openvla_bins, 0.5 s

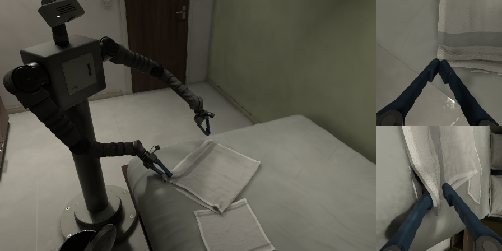R -114 292 1521, 76 65 3, 45 -49 -74, 14. L 132 52 1801, 33 78 53, -64 60 -49, 0. Camera 1717, 4 -82 -57

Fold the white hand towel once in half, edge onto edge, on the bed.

117 136 115 128 128 128 29 128 128 128 128 128 128 1
